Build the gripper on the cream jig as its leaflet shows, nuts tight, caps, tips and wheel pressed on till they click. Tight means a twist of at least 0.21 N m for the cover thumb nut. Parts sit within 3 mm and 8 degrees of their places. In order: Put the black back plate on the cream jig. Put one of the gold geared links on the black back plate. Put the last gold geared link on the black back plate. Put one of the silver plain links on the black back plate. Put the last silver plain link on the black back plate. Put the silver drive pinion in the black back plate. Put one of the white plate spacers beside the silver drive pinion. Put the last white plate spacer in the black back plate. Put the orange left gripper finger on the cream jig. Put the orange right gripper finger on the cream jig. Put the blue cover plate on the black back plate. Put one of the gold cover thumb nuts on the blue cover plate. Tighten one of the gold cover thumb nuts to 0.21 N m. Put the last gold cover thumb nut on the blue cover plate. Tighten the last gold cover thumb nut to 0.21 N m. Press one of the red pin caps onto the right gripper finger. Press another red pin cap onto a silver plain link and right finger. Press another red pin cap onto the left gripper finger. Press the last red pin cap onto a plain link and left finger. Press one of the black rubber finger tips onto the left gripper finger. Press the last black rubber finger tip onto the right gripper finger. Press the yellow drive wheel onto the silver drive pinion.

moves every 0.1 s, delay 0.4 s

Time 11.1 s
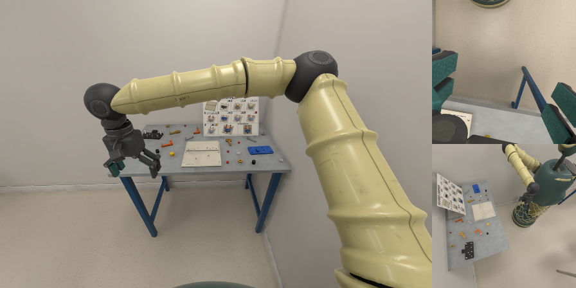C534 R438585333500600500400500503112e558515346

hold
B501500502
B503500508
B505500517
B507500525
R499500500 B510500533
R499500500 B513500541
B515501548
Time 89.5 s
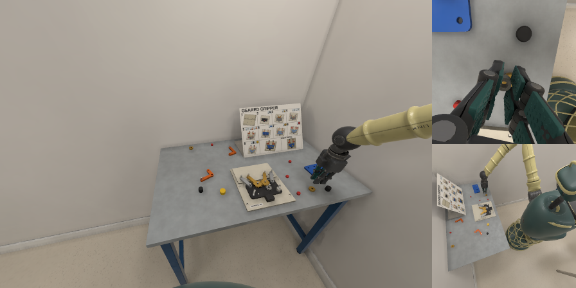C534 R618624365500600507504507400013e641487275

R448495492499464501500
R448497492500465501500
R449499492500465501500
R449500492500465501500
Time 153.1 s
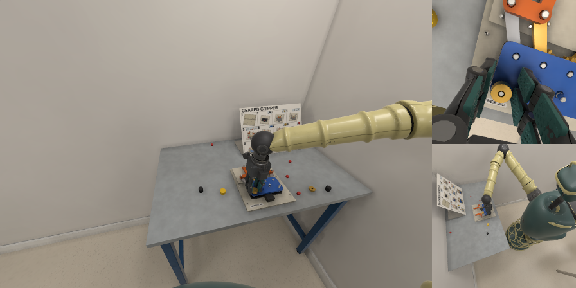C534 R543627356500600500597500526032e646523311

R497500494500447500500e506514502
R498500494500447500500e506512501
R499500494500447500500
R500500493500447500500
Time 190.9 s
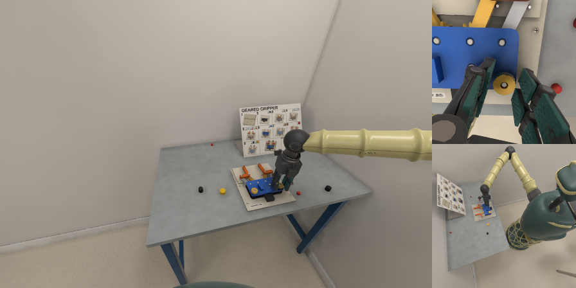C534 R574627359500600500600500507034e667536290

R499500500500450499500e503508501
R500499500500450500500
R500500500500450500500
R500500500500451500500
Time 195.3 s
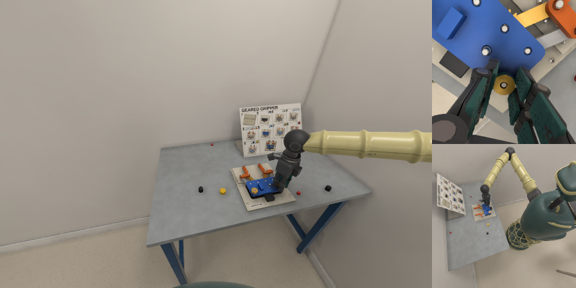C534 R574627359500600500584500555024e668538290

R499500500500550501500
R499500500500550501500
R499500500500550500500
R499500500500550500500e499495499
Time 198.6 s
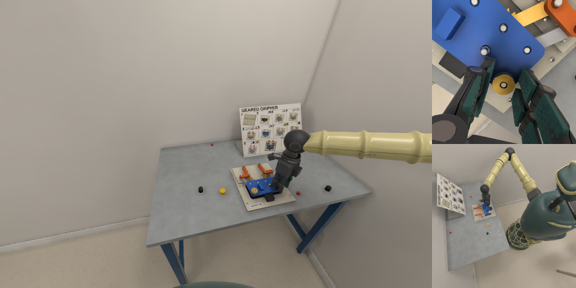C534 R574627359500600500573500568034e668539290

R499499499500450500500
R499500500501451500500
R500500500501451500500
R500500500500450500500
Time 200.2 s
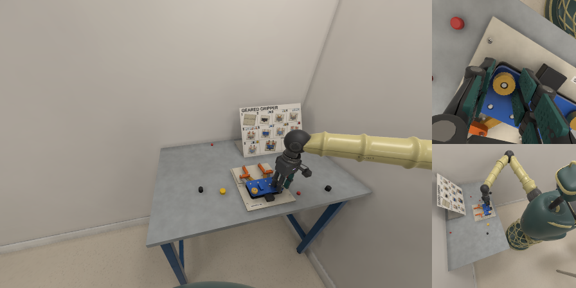C534 R574627359500600500412500453034e671546290

hold
hold
hold
R499500500500513499500
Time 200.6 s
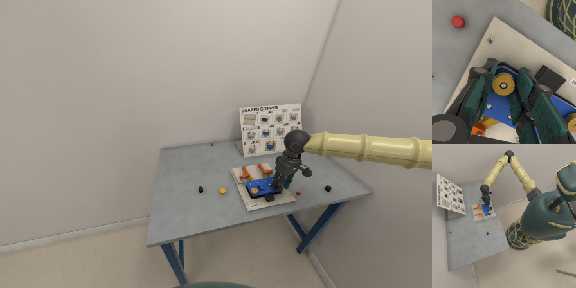C534 R574627359499600500412500452025e671547290

R499500500500534500500
R499500500500546500500e500499500
R500500500500549500500
R500500500500550500500
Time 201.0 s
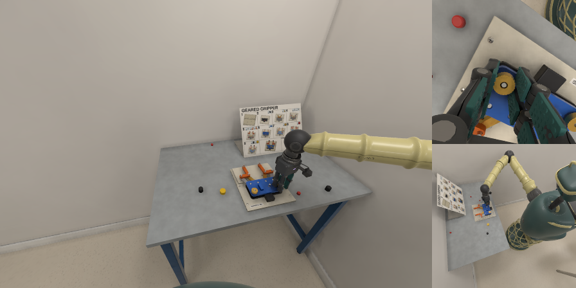C534 R574627359500600500411500455024e671547290

R500500500500550500500
R499500500500550500500
R499500500500550500500e500499500
R500500500500550500500
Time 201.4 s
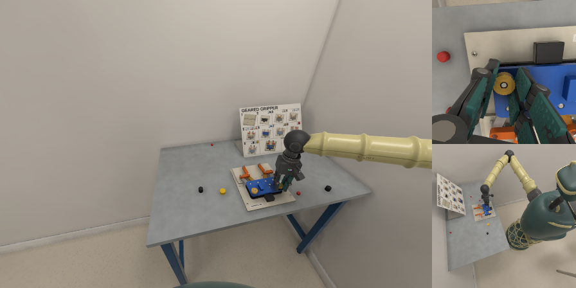C534 R574628359500600500402500521024e670546290

R500500500500549500500
R500500500500549500500
R499500500500550500500
R499500500500550500500
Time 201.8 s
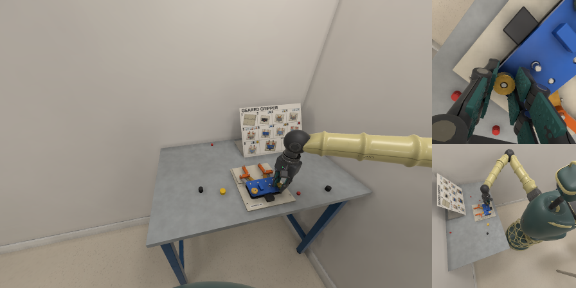C534 R574627359500600500444500583024e670544290

R499500500500550501500
R499500500500550501500e500498499
R500500500500550500500
R499500500500550500500
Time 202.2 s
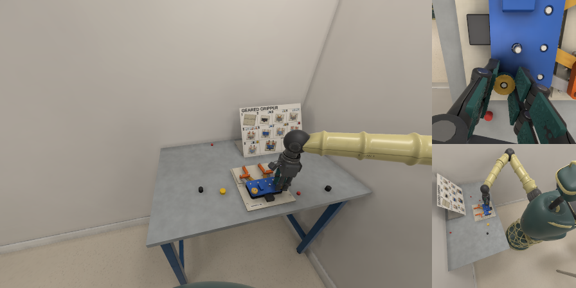C534 R574628359500600500516500599024e669541291

R499500500500550500500
R499500500500550500500e500497499
R499500500500549500500
R499500500500550500500
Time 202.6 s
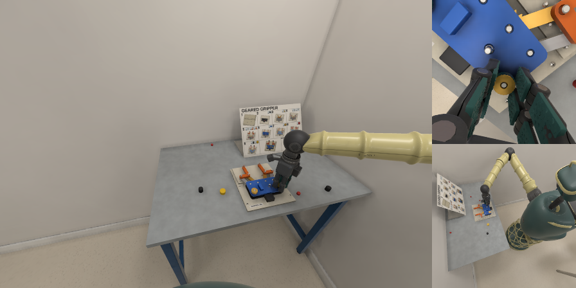C534 R574628359500600500579500561024e668539290

R499500500500550501500
R499500500500550501500
R499500500500549500500
R499500500500549500500e498495500
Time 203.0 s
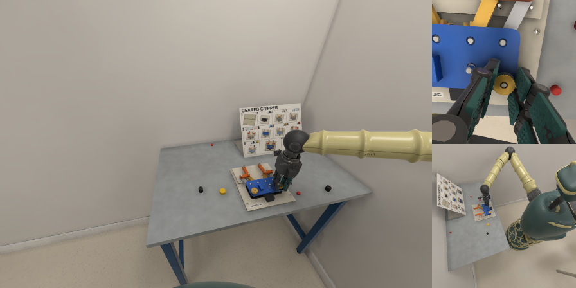C534 R574628359500600500600500490024e667537290

R499500500500550500500
R499500500500550500500
R499500500500542500500
R499500500500523500500
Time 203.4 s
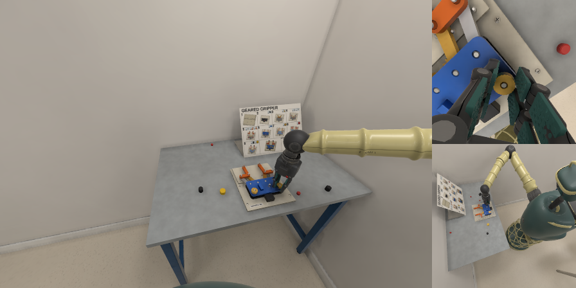C534 R574628359500600500566500425024e666533290

hold
hold
R499500500500500500510
hold
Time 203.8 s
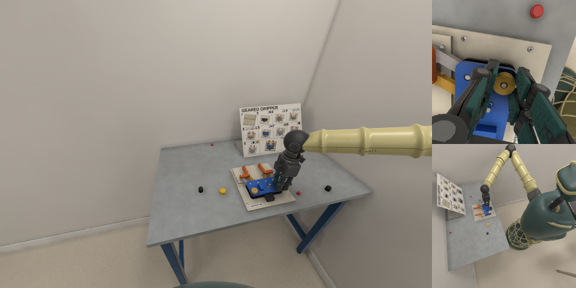C534 R574628359500600500506500400024e665530290

hold
hold
R500499500500498500500
R500499500500482500500
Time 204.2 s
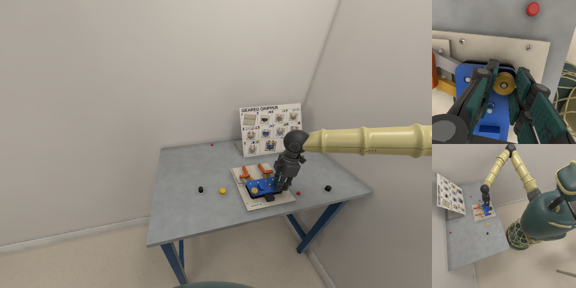C534 R574628359500600500504500400027e665530290

R500500500500461500500e505510499
R500500500500451500500
R499500500500450500500
R499500500500450500500
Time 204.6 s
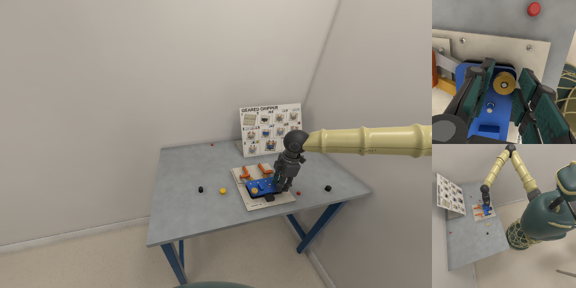C534 R574628359500600500508500400034e665530290

R499499500500450500500
R500499500500451500500e505509499
R500500499500451500500
R500500500500450500500
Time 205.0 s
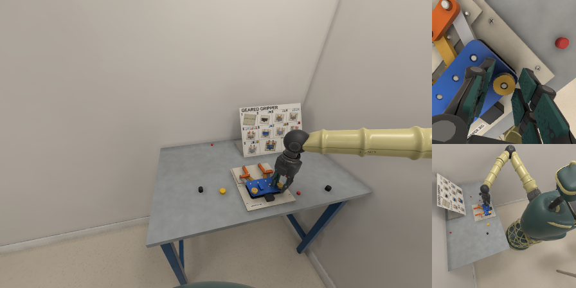C534 R574628359500600500572500431034e666533290

R499500500501450500500
R499500500500450500500
R500500499500450500500e502507500
R500500500500451500500
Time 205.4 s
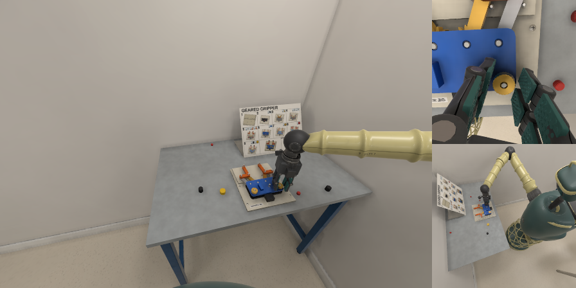C534 R574628359500600500600500499034e667536290

R500500500500451500500
R499499500500450500500e503508500
R499499500500450500500
R500500500500450500500
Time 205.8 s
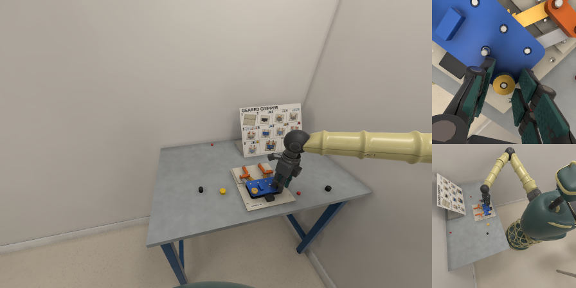C534 R574628359500600500573500568034e668539290

R499500500500450500500
R499500499500451500500
R500500499501451500500
R500500500501450500500e502508500
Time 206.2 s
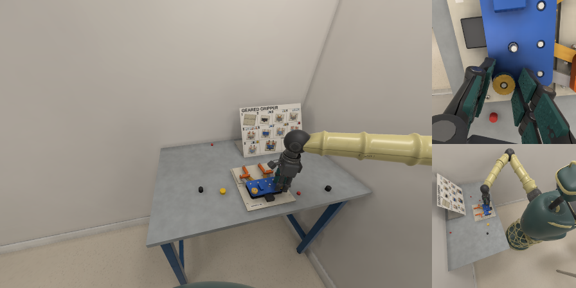C534 R574628359500600500507500600034e669542290

R499499500500450499500
R499499500500450499500
R499500500500450500500
R500500500500451500500
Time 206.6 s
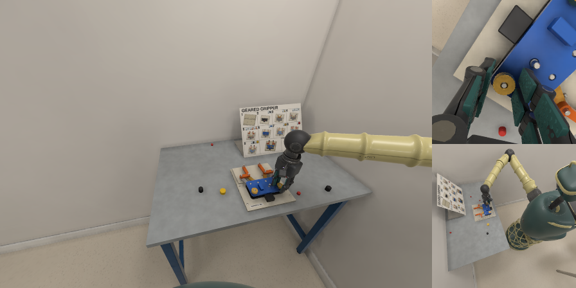C534 R574628359499600500436499577034e670543290

R500500500500451500500
R499499500500450500500e502506500
R499499500500463500500
R500500500500484500500
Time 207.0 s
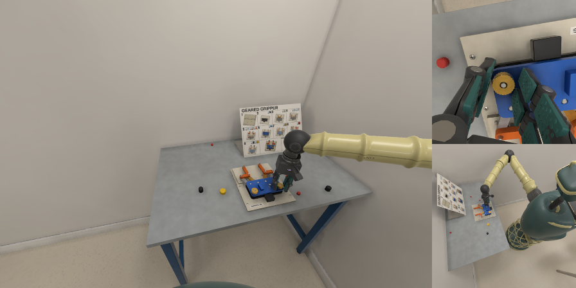C534 R574628359500600500401500512034e670545290

hold
hold
R499500499500500499466
hold
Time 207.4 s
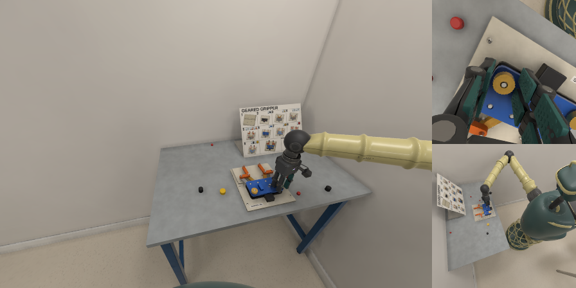C534 R574628359500600500412500453034e671547290

hold
hold
hold
R500499500500513500500
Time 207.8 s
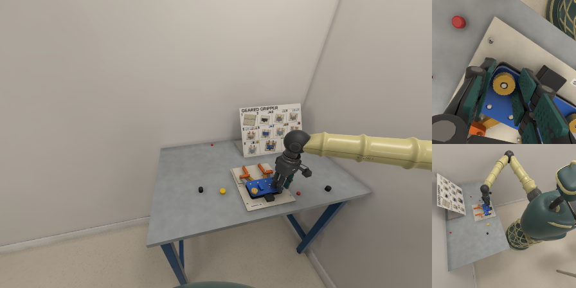C534 R574628359500600500412500452028e671547291

R500499500500534500500
R500499500500546500500
R500499500500550500500
R500499500500550500500e500499499
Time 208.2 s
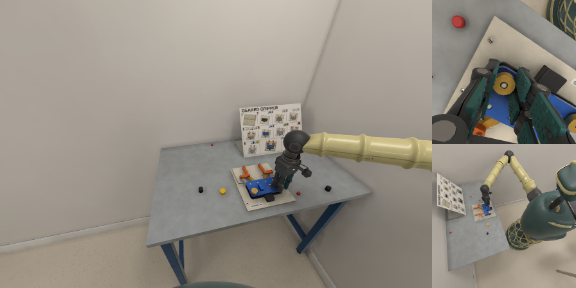C534 R574628359500600500411500455024e671547291

R500499500500550500500
R500499500501550500500
R500499500501550500500
R500499500500550500500
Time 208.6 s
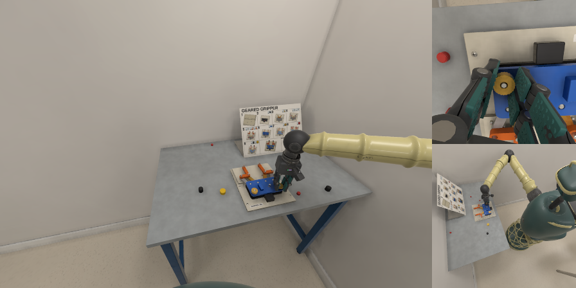C534 R574628359500600500402500521024e670545291

R500499500500549500500e500497499
R500499500500549500500
R500499500500550500500
R499499500500550500500
